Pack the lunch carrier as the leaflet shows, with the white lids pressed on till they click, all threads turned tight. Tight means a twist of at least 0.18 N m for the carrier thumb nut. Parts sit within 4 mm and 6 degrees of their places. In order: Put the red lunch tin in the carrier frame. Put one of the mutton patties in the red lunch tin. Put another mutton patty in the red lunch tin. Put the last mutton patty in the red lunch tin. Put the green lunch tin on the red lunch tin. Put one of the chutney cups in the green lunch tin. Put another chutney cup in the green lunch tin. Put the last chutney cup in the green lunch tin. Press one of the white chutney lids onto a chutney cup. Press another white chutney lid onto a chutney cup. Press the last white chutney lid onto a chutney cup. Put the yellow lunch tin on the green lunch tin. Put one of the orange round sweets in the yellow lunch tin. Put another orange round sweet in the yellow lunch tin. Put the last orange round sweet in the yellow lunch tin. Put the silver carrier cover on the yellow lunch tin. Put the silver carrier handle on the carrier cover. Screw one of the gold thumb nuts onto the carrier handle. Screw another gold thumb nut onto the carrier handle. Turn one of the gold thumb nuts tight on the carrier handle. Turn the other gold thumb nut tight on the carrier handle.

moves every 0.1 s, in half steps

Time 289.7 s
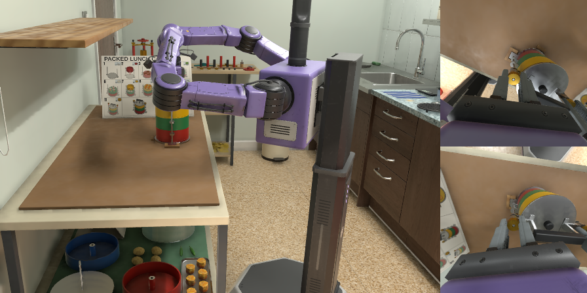C519 R454591667500600500529500404025e530540703 L458591628500600500470500595024e465565550

R500502496500572500500e475592527 L500502502500576500500
R500500498500548500500e467618525 L500502502500550500500e502496498
R500500500498540502500e469610513 L500502500500538500500
R498500498496538502500e478590503 L502502500502536500500e500500500
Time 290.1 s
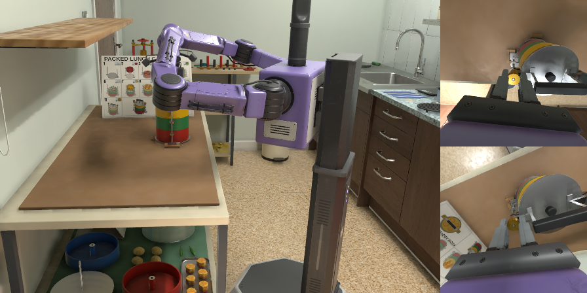C519 R454591667501600501492501400025e526555706 L457591628500600500508500600024e465565550

R498500498496536502500 L502502500502534500500e500500500
R498500498498534502500 L502502500500534500500
R498500498498534502500 L502502500500536500500
R498500498498550502500 L502502500500552500500e500504498
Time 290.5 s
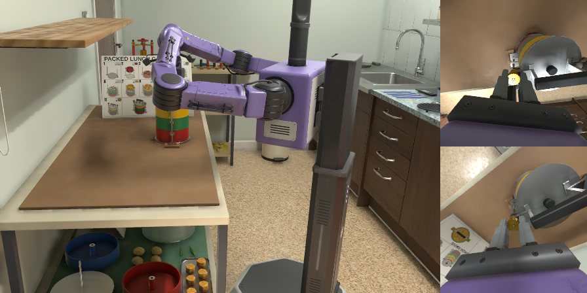C519 R454591667500600501471501404025e523565705 L458591628500600500528500596024e465565550

R498500500498564502500 L502502500500574500500e500502500
R496500500498554502500 L502502500500576500500e500500500
R496500500498532502500 L502502500500554500500
hold
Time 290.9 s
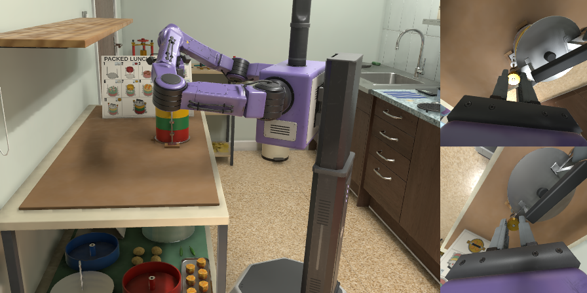C519 R454591667501600501444501417025e521572702 L458591628499600500562500578024e465565550

hold
hold
hold
R496502500498460502500 L502502500500460498500
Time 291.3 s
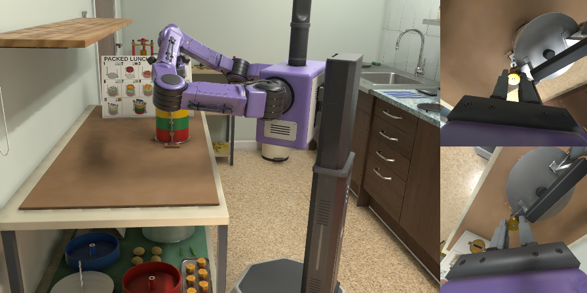C519 R454591667500600500443501418025e521573701 L458591628499600500565500576024e465566550

R496502498498418502510 L502502500500418498510
R496502498498378502505 L502502500500378498506
R496502498498360502500 L500502498500360500500e511452483
R500500500500354502500e509464518 L500500500500350500500
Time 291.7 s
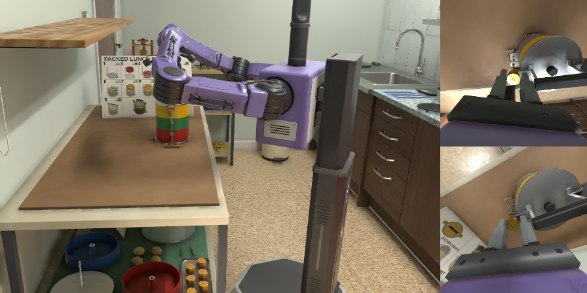C519 R453591667500600500497500400030e521571703 L458592628500600500513500599030e466559548

R500500500500352502500 L502498500500348500500
R502498500500352502500 L500498500500348500500e516450491
R500500500500352502500 L500500500500348500500
R500500500500352502500 L500500500500348500500e520454493
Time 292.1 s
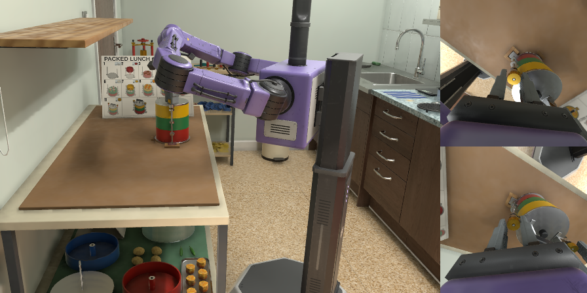C519 R454592667499600499575500433030e523566705 L458592628500600500431500572030e468551546

R500498500502352502500 L500498500500348500500
R500498502502352500500 L500498500500348500500e520454497
R500498500502350500500 L500498500500348500500
R500500500500350500500 L500500500500348500500e522454501
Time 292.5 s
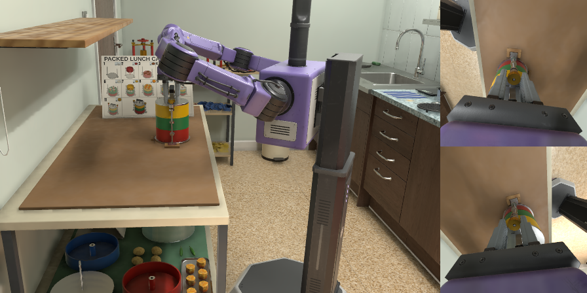C519 R454591667500600500599500515030e524561706 L458592628500600500400500491030e472542546

R500500500500352502500 L500500500500348500500
R500500502500352502500 L500500500502348500500e528452503
R498500502500352502500 L500500500502348500500
R500500500502350502500 L500500500500350500500e532450509
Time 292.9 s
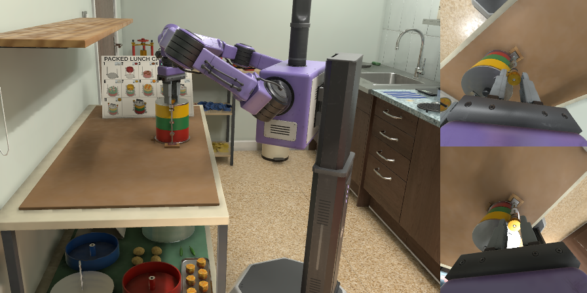C519 R454591667500600499552501585030e525557706 L458592628500600500445500416030e477533546

R500500500500350502500 L500498500500350500500
R500500500500350502500 L500498500500348500500e537448516
R500500502500354500500 L500498500500350500500
R500498500502362502500 L500500500500358500500e541454520
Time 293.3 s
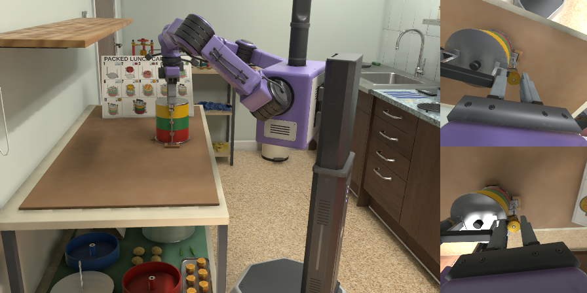C519 R454591667499600499467501595030e526553706 L458592628500600500531500405030e483524549

R500498498502384502500 L500500500502380500500
R500500500500454500500 L500498500502452500500
R500500500500532500483 L500498500500532500482e488514491
R500500500498600498500 L500500500500600500500
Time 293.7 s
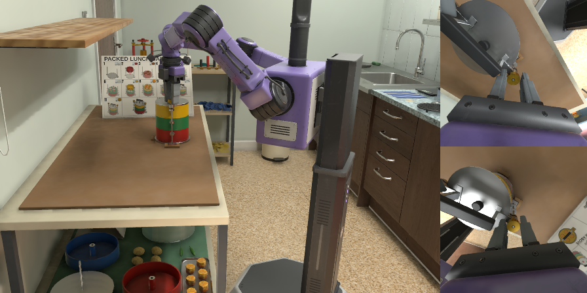C519 R454591667499600499434500575025e527552706 L458591628500600500566500425025e487520551

R498500500500630500500 L500502498500632500500e457550478
R500500500498644500500 L500502500500644500500
R500500500500646500500e492526502 L500502500500646500500e459554482
R500500498498646500500 L498502500500648500500
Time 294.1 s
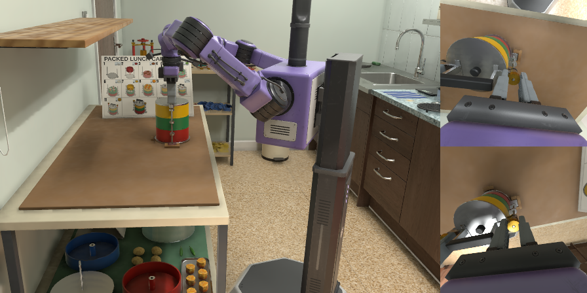C519 R454591667499600500507500600025e526554707 L458591628500600500493500400025e481528547

R500500498498646498500 L498502500500648500500e461556488
R500500498498646500500 L498502500500648500500
R500500496498646500500 L498502502500646500500e468554493
R500500496498646500500 L500502502500646502500
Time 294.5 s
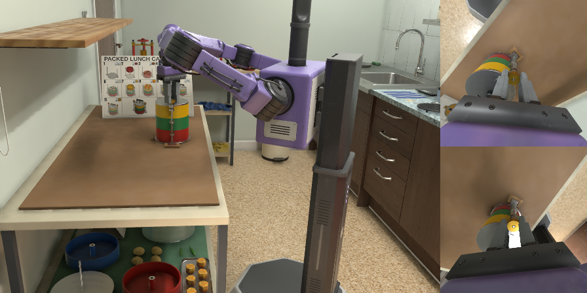C519 R454591668499600500580500560025e525558707 L458591628500600500420500441025e475537546

R498500496496646500500 L500502502500646502500e474554497
R498500494496646500500 L500502502500646500500
R498500494496646500500 L500502502500648500500e476554501
R498500494498646500500 L500502502502648500500
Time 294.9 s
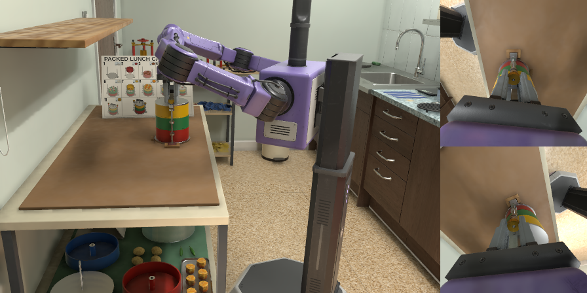C519 R454591668500600500598500478025e524562706 L458592628500600499402500521025e471545546

R498500494498646500500 L500502502502648500500e478556503
R498500496498646500500 L502502502502646500500
R498500496498644500500 L502502502500646500500
R498500496498636502500 L502502502500638500500e486546507
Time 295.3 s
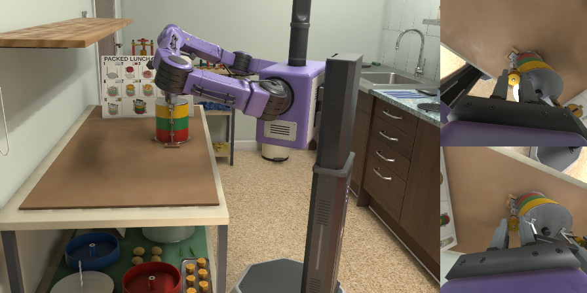C519 R454591668500600500557500418025e523566705 L458592628500600500443500582025e468553546

R498500496498614502500 L502502500500616500500
R496500498498544502500 L502502500500544498500
R496500498498466502510 L502502500500468498510e502494498
R496500498500402502505 L502502500500402498505
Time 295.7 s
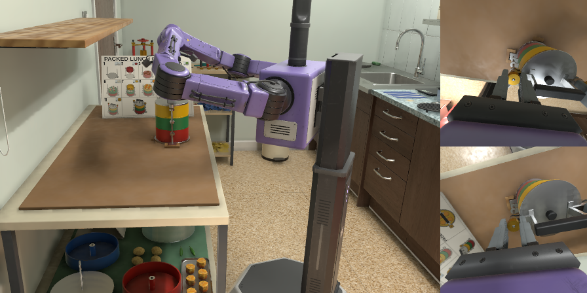C519 R454591667500600500512500401035e522568704 L458592628500600500488500599029e467556547

R498500498500370502500 L502502500500370500500e512462491
R502500500500358500500 L500498500500358500500
R502498500500354500500 L502498500500354500500e516456493
R502500500500354500500 L500498500500354500500
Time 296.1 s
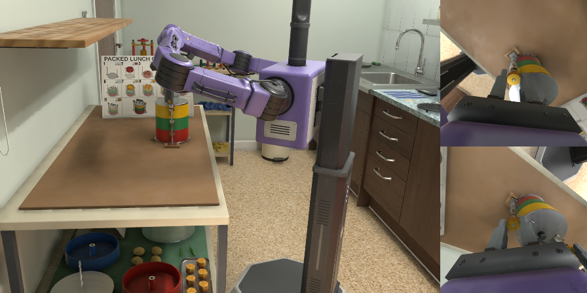C519 R454592667500600500579500439030e523564705 L458592628500600500421500562030e469549546

R500498500500354502500 L500500500500354500500
R500500500500354502500 L498500500500356500500e522452499
R500498500500354502500 L500498500500356500500
R500500500502354502500 L502498500500354500500e522458501
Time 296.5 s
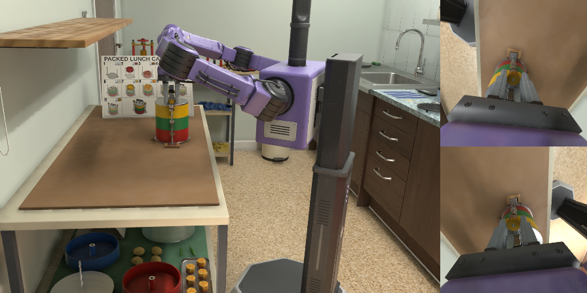C519 R454592667499600499600501509030e525560706 L458592628500600500400500492030e473541546

R500500500502356502500 L500498500500354500500
R500500500502356502500e504484502 L500500500500354500500e526456505
R500500500500354500500 L500500500500356500500
R500498500500354500500 L500500500500354500500e530452509
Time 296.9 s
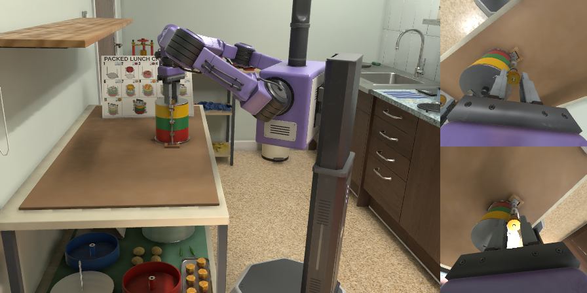C519 R454592667499600500549501587030e526556706 L458592628500600500450500413030e477533547

R500498502500354500500 L500498500502354500500
R500498500500354502500 L500498500502354500500e537450514
R500500500500356502500 L502500500500356500500
R500500500500364502500 L502500500500364500500e539454522
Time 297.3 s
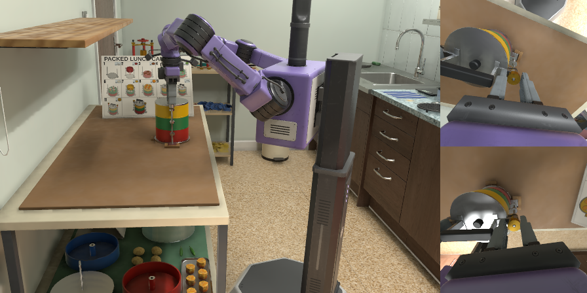C519 R453592667499600499466500594030e526553706 L458592628500600500533500406030e484524549

R500500502502380502500 L500498500500380500500
R500500502500418500500 L500498500500420500500
R500500500500458500500 L500500500500460500500
L500500500500488500500
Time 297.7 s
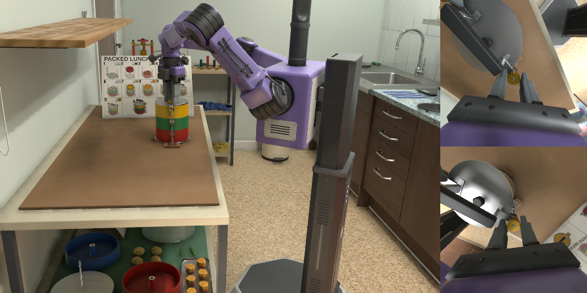C519 R454592667500600499422500562030e527551706 L458592628500600500578500437030e489518552

hold
hold
R502498500500538500500 L500500500500538500500e483518489
R504498500500578500483 L500500500500578500483
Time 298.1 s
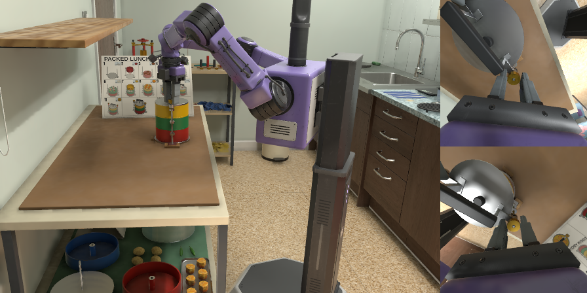C519 R453592667499600499423500564030e527551706 L458592628500600500576500435030e488519552

R504498500500618500500 L500500500500616500500e459544476
R502500498500634498500e496520502 L500500500500634500500
R502500498500644498500 L500500500500642502500
R502500498498646498500 L500500500500646502500e461554482
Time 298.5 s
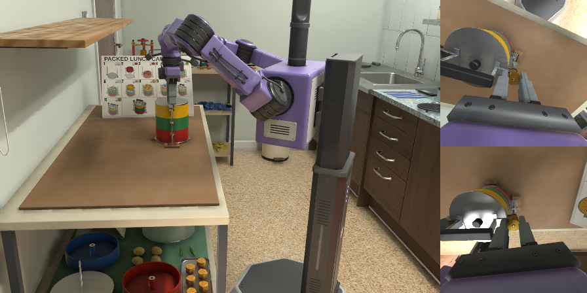C519 R454591667499600500486500599025e526554707 L458592628500600500514500401025e482526548

R502500498498646500500 L500500500500646500500
R502500498498646500500 L500500500500646500500e463554488
R502500498498646500500 L500500500500646500500
R502500498498646500500 L500500500500646500500e470552493
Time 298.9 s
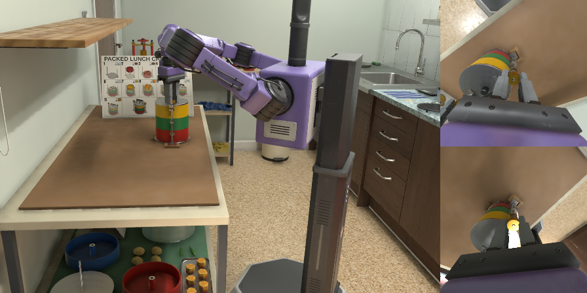C519 R454591667499600500566500575025e525557707 L458592628500600500434500425025e476535546

R502500498498646500500 L500500500500646500500
R502500498498646500500 L500500500500646500500e474552497
R502500498498646500500 L500500500500646500500
R502500498498646500500 L500500500500646500500e478550501
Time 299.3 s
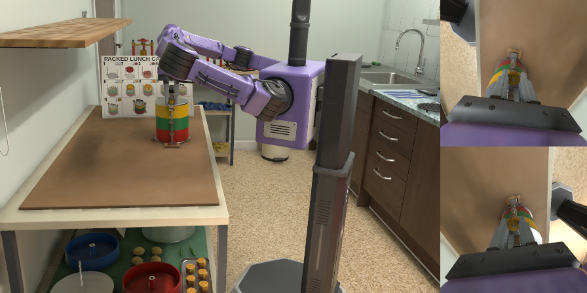C519 R454591667500600501600500499025e524560706 L458592628500600500400500501025e471543545

R502500498498646500500 L500500500500646500500
R502500498498646500500 L502500500500646500500e480552505
R502500498498646502500e492536494 L502500500500646500500
R502500498498644502500 L502500500500644500500
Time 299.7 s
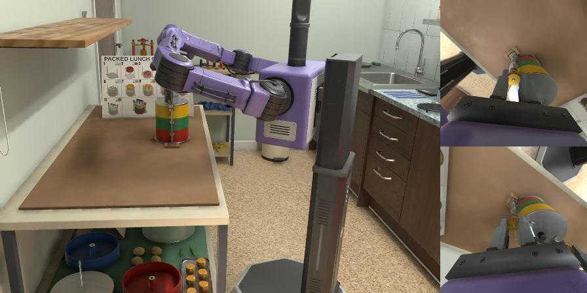C519 R454591667500600500565500424025e523564705 L458592628500600500436500577025e468551546

R502500498498636500500 L502500500500636500500e486546507
R502500498498614500500 L502500500500614500500
R502500498498544500500 L502500500500542500500
R502500498498466500510 L502500500500466500510e502494498
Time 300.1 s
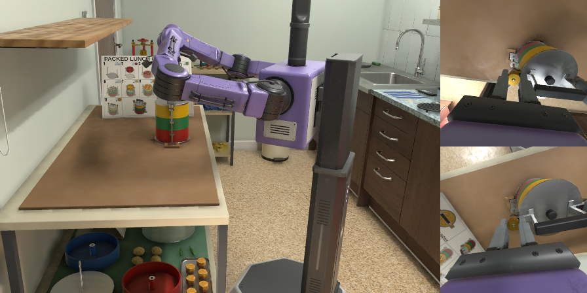C519 R454592667500600500504500400025e522568704 L458592628500600500497500600025e466558547

R502500498498400500505 L502500500500400500505
R500500500500370500500 L502498500500370500500
R500500500500358502500 L500498500500358500500e516452491
R500500500500354502500 L500498500500354500500
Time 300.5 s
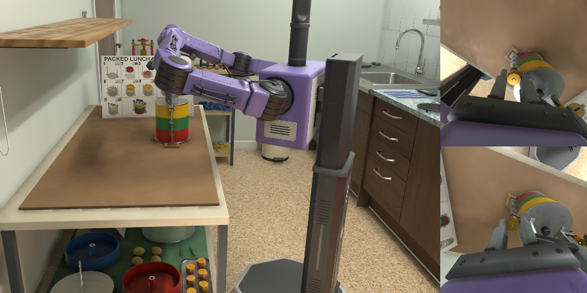C519 R454592667500600500564500423030e523565705 L458592628500600500436500577030e468551546

R502498500500354500500 L500500500500354500500e518456495
R500498500502354500500 L500500500500354500500
R500498500502354500500 L500500500500354500500e520456497
R500500500500354502500 L500498500502354500500
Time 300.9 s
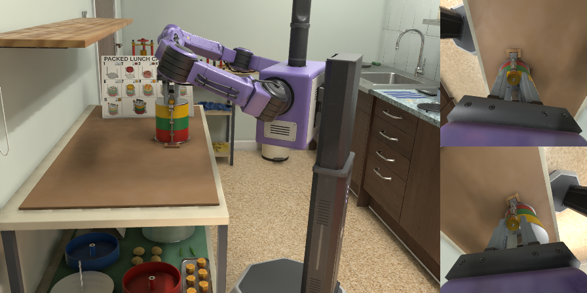C519 R454592667500600500600500498030e524561706 L458592628500600500400500502030e472543545

R500500500500354500500 L500498500502356500500e522454501
R500500500500356500500 L500498500500356500500
R500498500500356500500 L500500500500356500500e526452507
R500500500500354502500 L500500500500354500500
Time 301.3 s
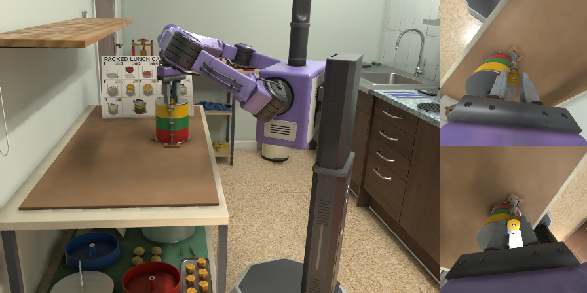C519 R454592667500600500567500574030e525557706 L458592628500600500433500426030e476535546

R500500502500354502500 L502500500500354500500e530454509
R502500500500354502500 L502498500500354500500
R502498500500354500500 L502498500502354500500e537454514
R500498500500356500500 L500498500502356500500
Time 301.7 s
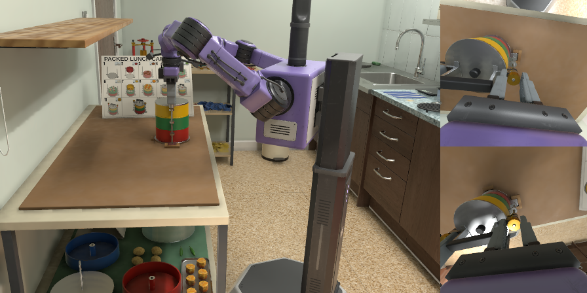C519 R454592667499600499487500599030e527553707 L458592628500600500512500401030e482526548

R500500500502364500500 L500500500502364500500e539456520
R500500500500386502500 L500500500500386500500
R500500500500456502500 L500500500500458500500
R500500500500534500483 L500500500500536500483e486514493
